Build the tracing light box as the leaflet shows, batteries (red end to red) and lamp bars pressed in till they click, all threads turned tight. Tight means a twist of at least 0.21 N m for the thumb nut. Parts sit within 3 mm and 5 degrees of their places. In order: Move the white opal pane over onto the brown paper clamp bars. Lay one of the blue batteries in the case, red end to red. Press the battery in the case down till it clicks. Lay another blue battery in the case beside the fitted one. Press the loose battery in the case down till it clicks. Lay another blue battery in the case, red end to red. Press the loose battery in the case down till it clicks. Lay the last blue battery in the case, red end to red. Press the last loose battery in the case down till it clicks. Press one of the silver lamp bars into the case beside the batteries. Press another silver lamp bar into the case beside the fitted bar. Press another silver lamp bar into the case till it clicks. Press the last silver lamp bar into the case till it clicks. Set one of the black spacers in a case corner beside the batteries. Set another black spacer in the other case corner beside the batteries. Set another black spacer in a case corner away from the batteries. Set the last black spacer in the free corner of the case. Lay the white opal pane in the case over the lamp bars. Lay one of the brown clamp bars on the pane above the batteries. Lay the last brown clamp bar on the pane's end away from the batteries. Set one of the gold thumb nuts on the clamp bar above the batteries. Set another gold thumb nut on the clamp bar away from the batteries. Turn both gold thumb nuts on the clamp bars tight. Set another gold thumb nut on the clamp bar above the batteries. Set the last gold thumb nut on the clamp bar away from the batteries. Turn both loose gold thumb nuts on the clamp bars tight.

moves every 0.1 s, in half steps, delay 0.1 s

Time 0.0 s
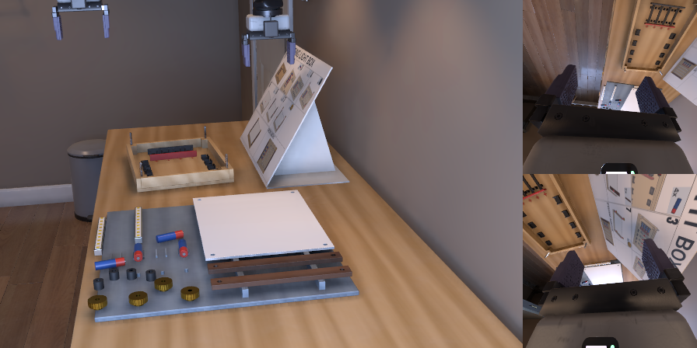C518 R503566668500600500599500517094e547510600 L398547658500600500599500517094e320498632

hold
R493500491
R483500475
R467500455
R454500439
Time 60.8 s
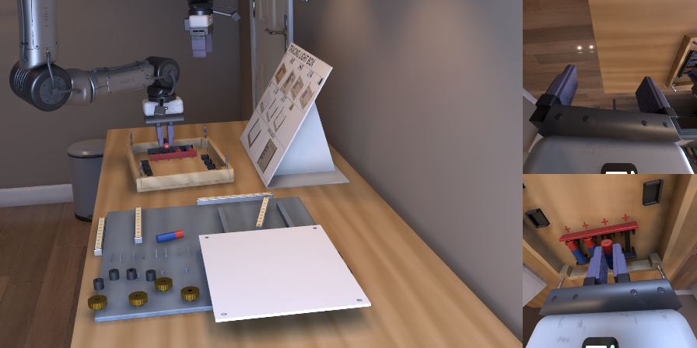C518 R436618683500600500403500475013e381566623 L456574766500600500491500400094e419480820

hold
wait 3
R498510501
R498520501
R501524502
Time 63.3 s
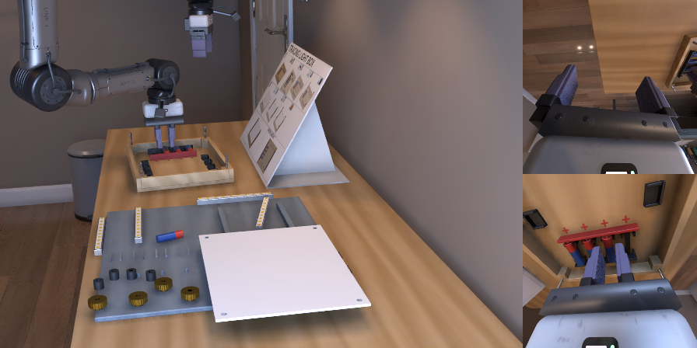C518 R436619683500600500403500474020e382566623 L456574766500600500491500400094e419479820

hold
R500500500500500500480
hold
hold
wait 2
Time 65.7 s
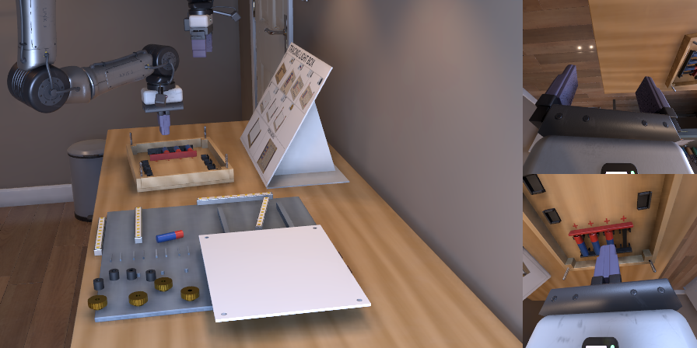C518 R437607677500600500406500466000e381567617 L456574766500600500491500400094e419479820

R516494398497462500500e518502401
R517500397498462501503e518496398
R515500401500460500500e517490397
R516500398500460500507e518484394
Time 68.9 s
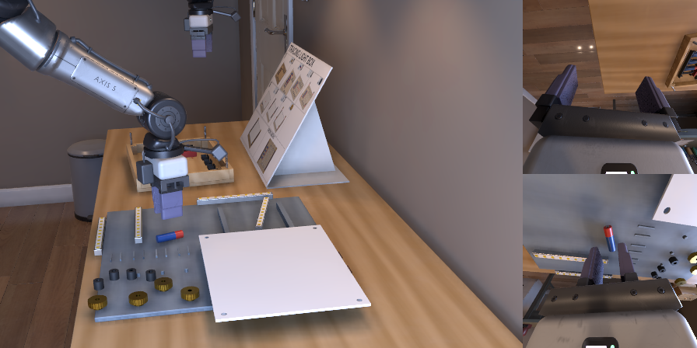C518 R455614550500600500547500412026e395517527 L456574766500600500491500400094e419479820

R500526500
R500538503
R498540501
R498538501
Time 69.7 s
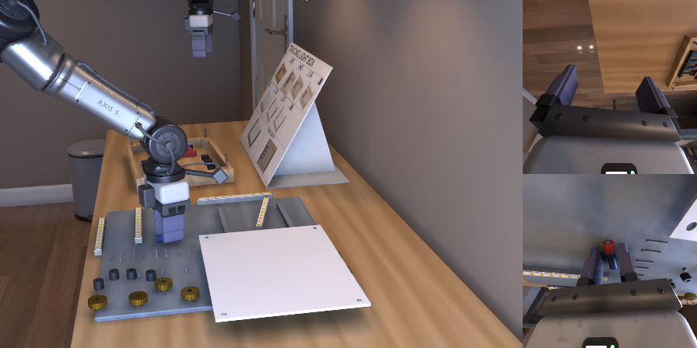C518 R455625550500600500547500412026e397525532 L456574766500600500491500400094e419479820

R500500500500500500474
hold
hold
hold
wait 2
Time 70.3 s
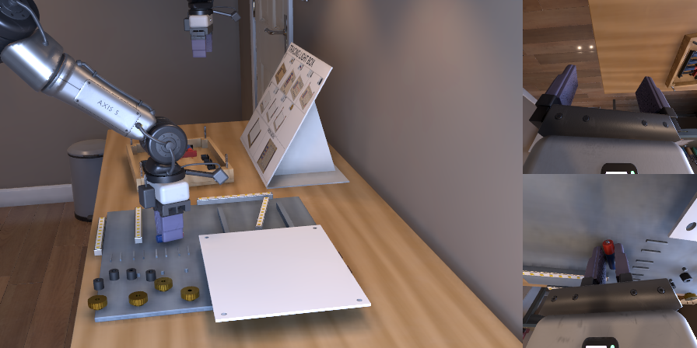C518 R455625550500600500547500412013e397525532 L456574766500600500491500400094e419479820

hold
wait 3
R500478500
R500452500
R499424506500502500500
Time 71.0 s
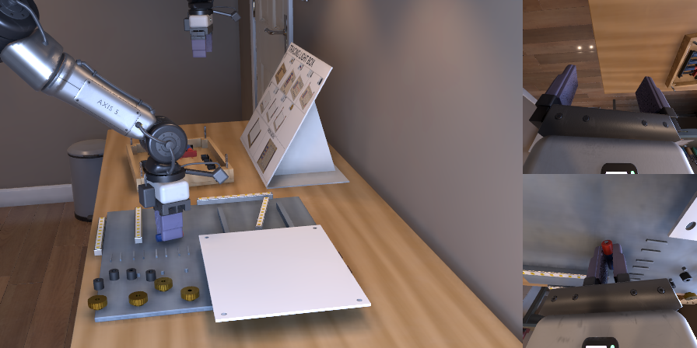C518 R455624550500600500547500412013e396524531 L456574766500600500491500400094e419479820

R495412519500508500500
R489432550500520500500
R484466579501532502500
R481492597501536502500
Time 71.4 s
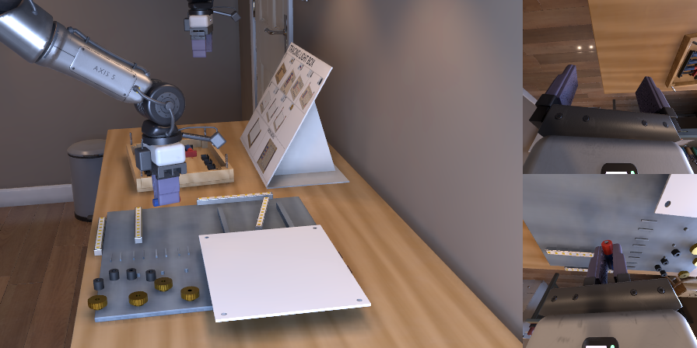C518 R454608554501600500540499409013e394514526 L456574766500600500491500400094e419479820

R481498597500538500500
R479500596500538500500
R479500596500538500500
R479502599500538500500
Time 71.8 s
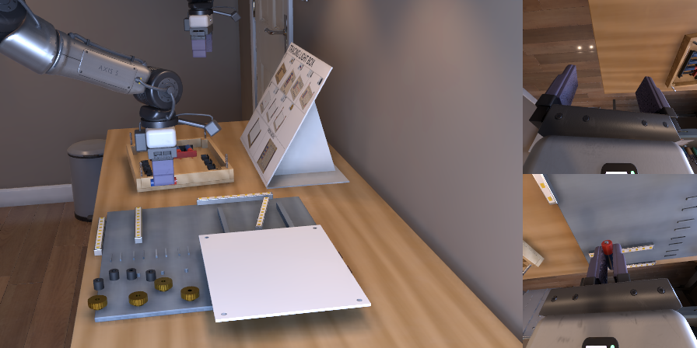C518 R450606577500600500511500401013e392526533 L456574766500600500491500400094e419479820

R481502597500538500500e494560543
R481500597502538499500
R481498595502538499500
R479500596501538502500
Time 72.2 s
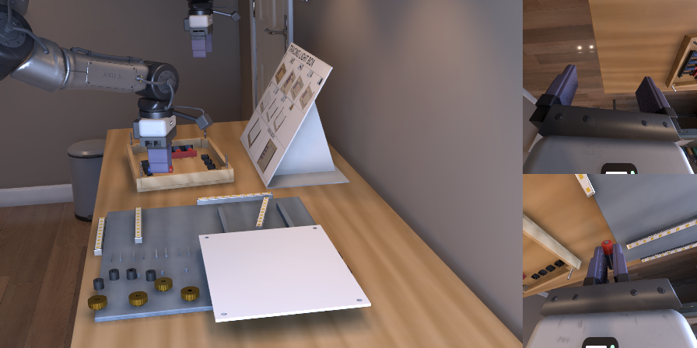C518 R446606595500600500486500401013e391536540 L456574766500600500491500400094e419479820

R478502597501536502500
R481500597500538500500
R479500596500538500500
R479500596500538500500
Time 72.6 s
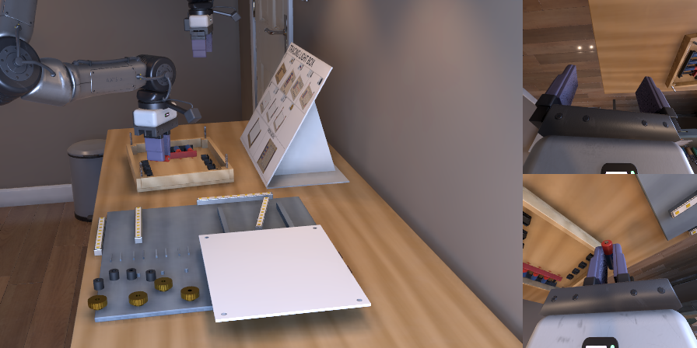C518 R442606618500600500456500410013e387553560 L456574766500600500491500400094e419479820

R479500596500536500500
R479500596500536500500e482542593
R479500596500538500500e482536593
R479500596500538500500e479530596
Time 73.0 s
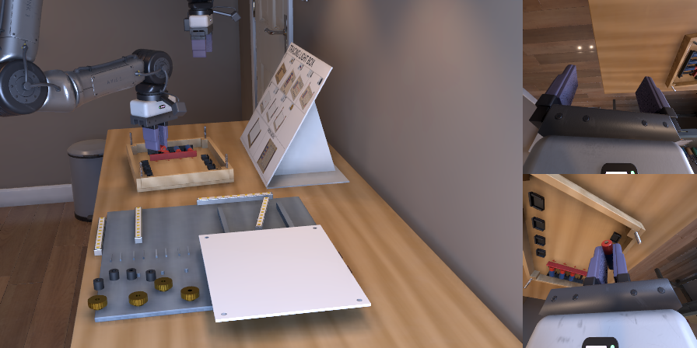C518 R438606639500600500433500425013e383562580 L456574766500600500491500400094e419480820

R479500596500538500500e477524600
R479500596500536500500e476518598
R481500595500536500500e478510597
R481500595500538500500e478504597
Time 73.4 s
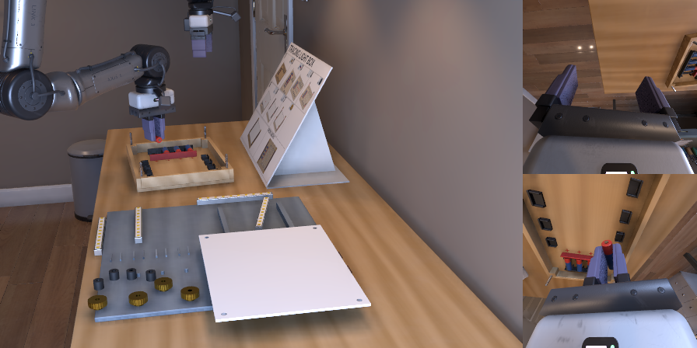C518 R433607659500600500415500447013e378566601 L456574766500600500491500400094e419479820

R480504593500538500500e478500594
R482522583502532499500e481496579
R484542567502526499500e487494561
R490552539500516500500
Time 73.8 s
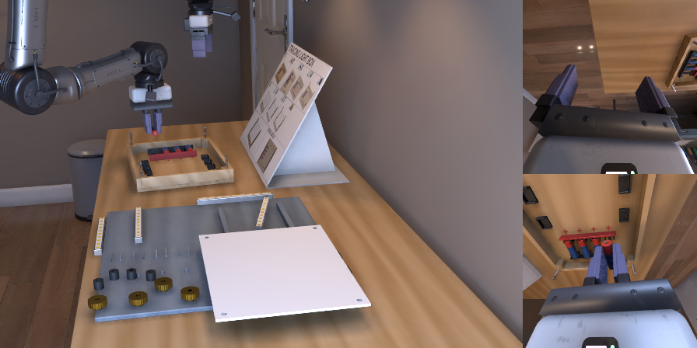C518 R430609676500600500405500468013e375566616 L456574766500600500491500400094e419480820

R495550517
R500530503
hold
hold
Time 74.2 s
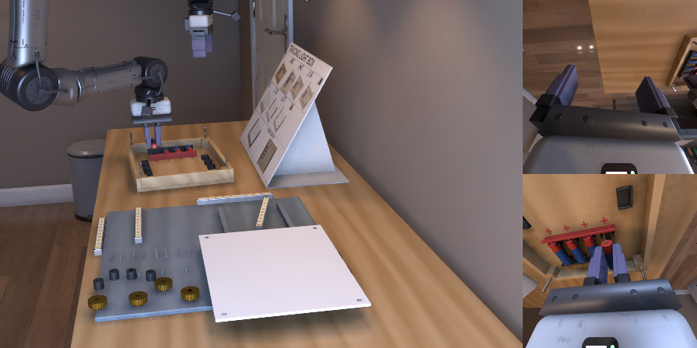C518 R429618682500600500403500475013e375565621 L456574766500600500491500400094e419479820

hold
hold
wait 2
R502510499
R502522499
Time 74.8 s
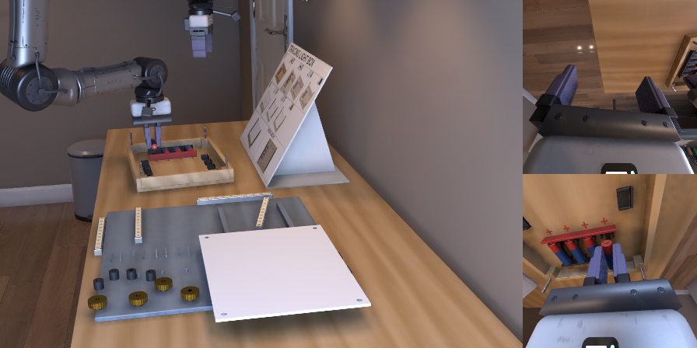C518 R429618682500600500403500475013e375565621 L456574766500600500491500400094e419479820

R502524499
R499522498
R500520500
R500518500
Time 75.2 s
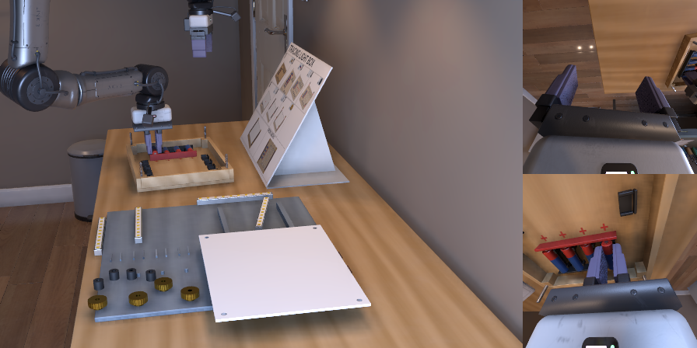C518 R429623681500600500403500475013e376565621 L456574766500600500491500400094e419479820

R500510500
R500504500500500500510
R500502500500500500507
hold
hold
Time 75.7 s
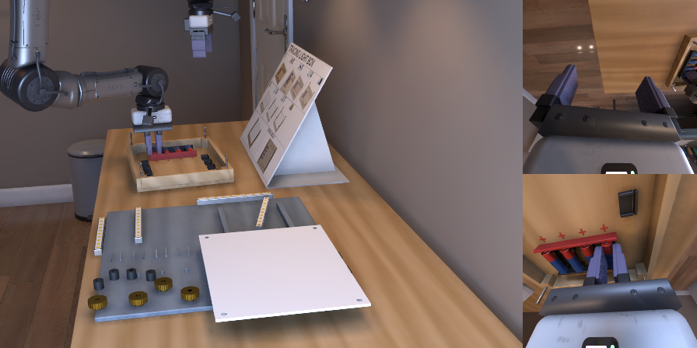C518 R429623681500600500403500475020e375565621 L456574766500600500491500400094e419479820

hold
hold
hold
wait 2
R500494500
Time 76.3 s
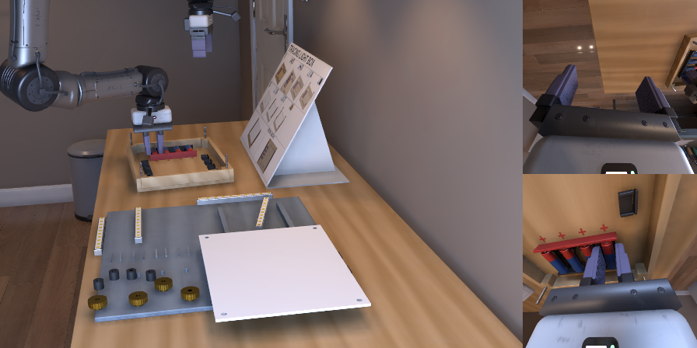C518 R429623681500600500403500475020e376565621 L456574766500600500491500400094e419479820

R500484500
R500478500e501500494
R500480500
R500488500
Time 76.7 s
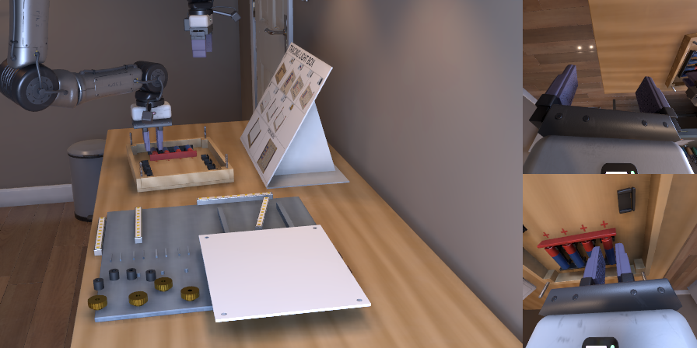C518 R429620681500600500403500475020e375565620 L456574766500600500491500400094e419479820

hold
hold
R500500500500500500480
hold
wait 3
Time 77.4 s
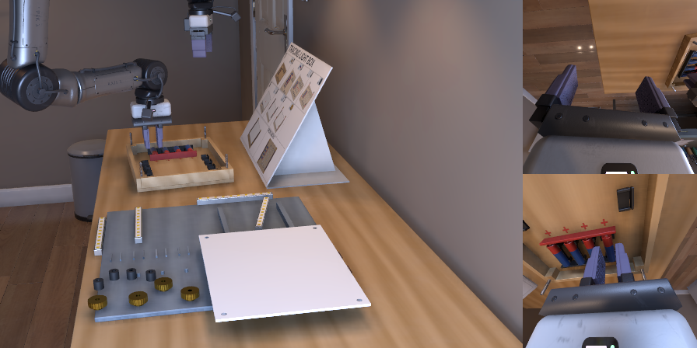C518 R429619681500600500403500475020e375565620 L456574766500600500491500400094e419479820

hold
hold
hold
hold
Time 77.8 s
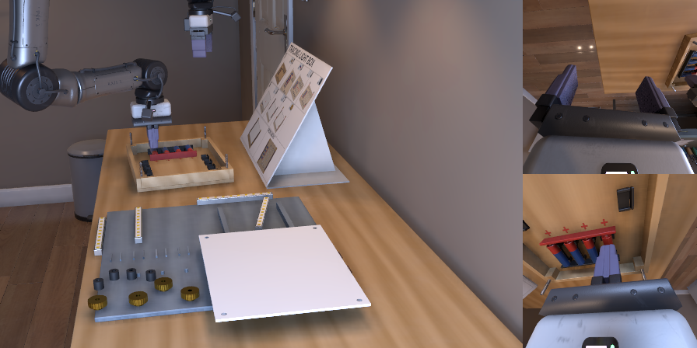C518 R429619681500600500403500475000e375565620 L456574766500600500491500400094e419479820

hold
R500510500
R500520500
R500524500
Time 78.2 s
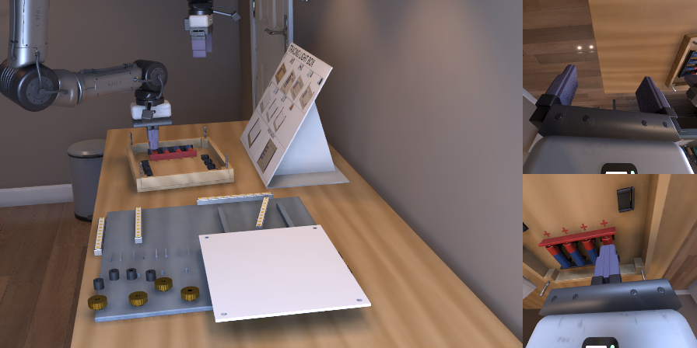C518 R429621681500600500403500475000e375565620 L456574766500600500491500400094e419479820

R502522499
R499520498
R499520498
hold
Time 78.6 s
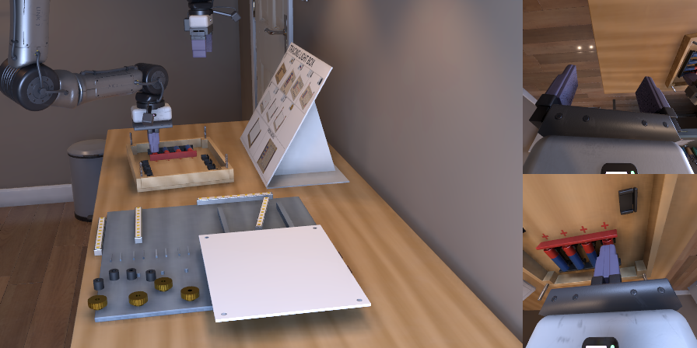C518 R429622682500600500403500475000e376565621 L456574766500600500491500400094e419479820

hold
R499498498
R500472497
R505434491500496500500e500502490
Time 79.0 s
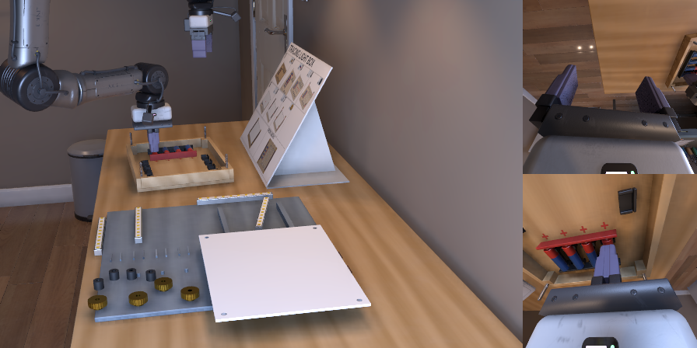C518 R429619681500600500403500474000e375565621 L456574766500600500491500400094e419480820

R514414479499490498510
R531436455499478498507
R541470436500466500508
R551492423500462500500
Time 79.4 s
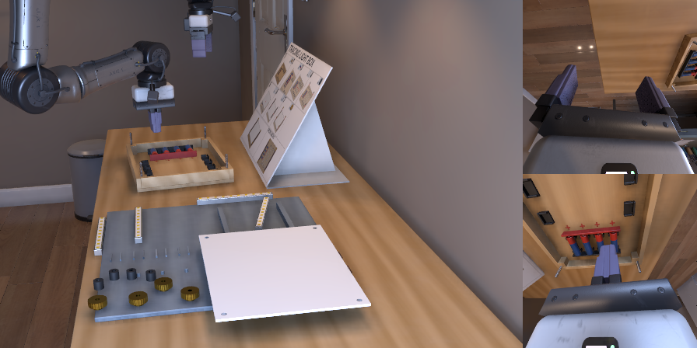C518 R434607673500600500408500460000e379567613 L456574766500600500491500400094e419480820

R551498423500462500509e552504425
R549500427498462501500
R549500427498462501503
R548500426500462500500
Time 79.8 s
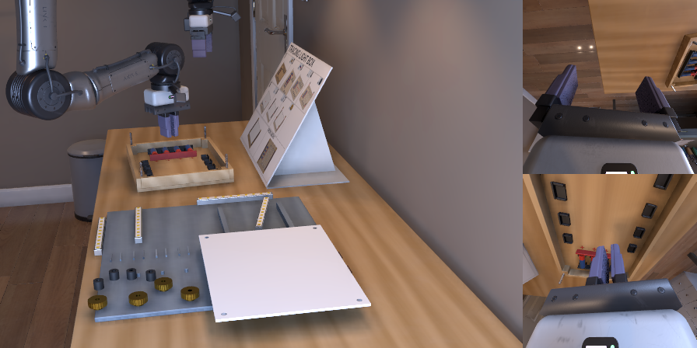C518 R445606657500600500423500436011e389567598 L456574766500600500491500400094e419479820

R550500424500462500500
R550500424500462500500
R551500426500462500505
R548500426500462500500e547474427
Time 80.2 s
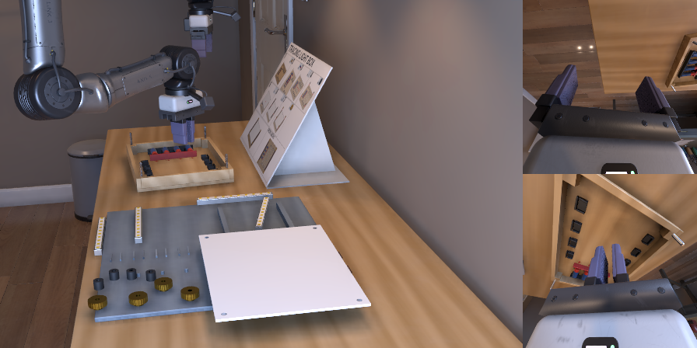C518 R454606643500600500441500419015e396565586 L456574766500600500491500400094e419479820

R549500427500462500500
R550500424500462500500
R549502427500462500505
R549502427500462500500
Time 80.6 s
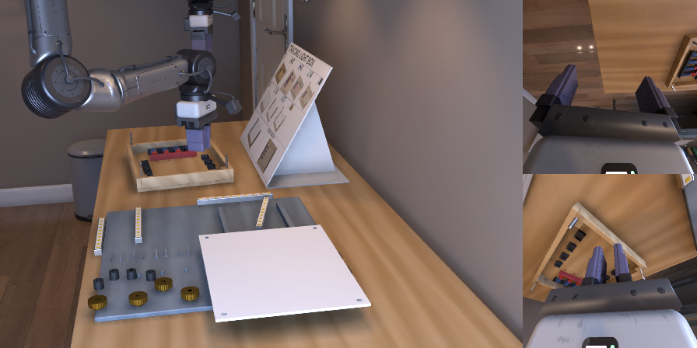C518 R466607625500600500470500405021e407557568 L456574766500600500491500400094e419479820

R549500427500462500500
R548498426500462500500
R548502426500462500505
R548510426500462500500
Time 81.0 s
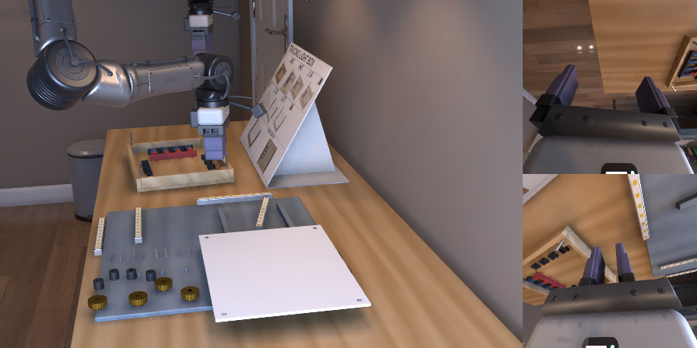C518 R476607609500600500497500400026e413549558 L456574766500600500491500400094e419479820

R546520433500464500500
R531534452500476500500
R516542475500488500500
R503532495
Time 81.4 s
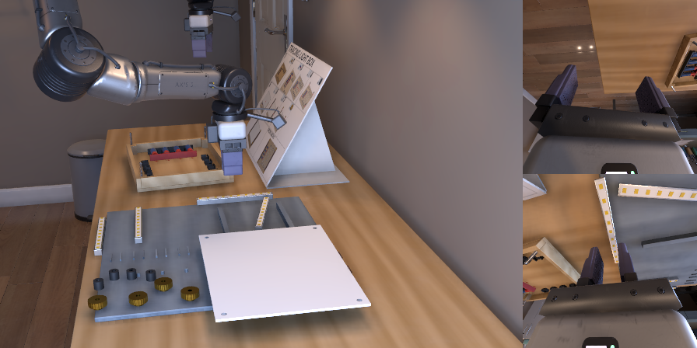C518 R483613599500600501516501401026e417546555 L456574766500600500491500400094e419479820

hold
R500500500499500498500
hold
hold
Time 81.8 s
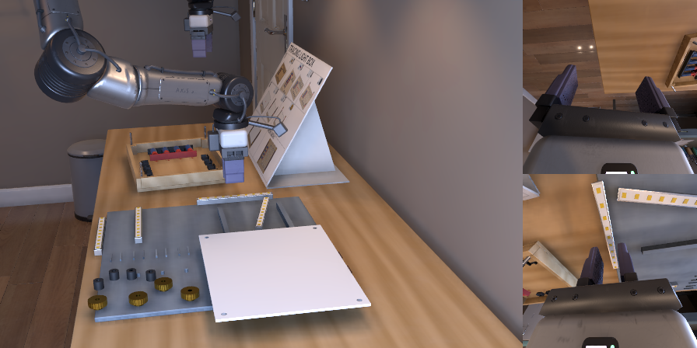C518 R483614599500600500516500401026e417547555 L456574766500600500491500400094e419479820

hold
hold
R500512500
R500526500
R500538500
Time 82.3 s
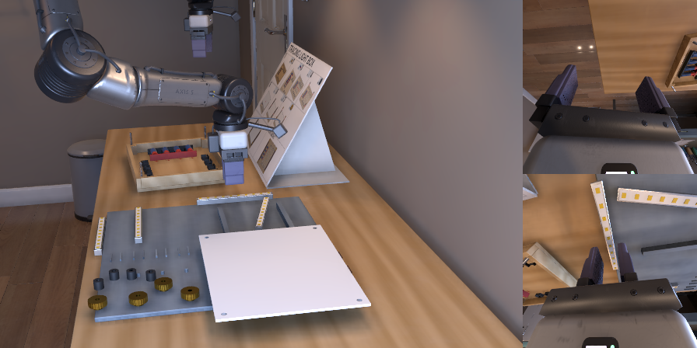C518 R483617598500600500516500401026e417547556 L456574766500600500491500400094e419479820

R500540500
R500538500
R500532500
R501518502
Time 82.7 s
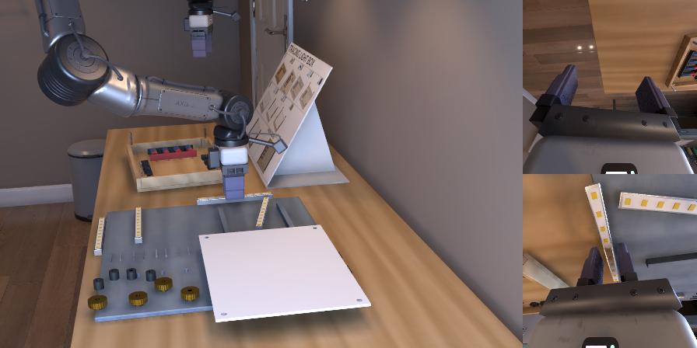C518 R483625599500600500516500401026e417550559 L456574766500600500491500400094e419479820

hold
hold
R502500499500500500474
hold
R500500500
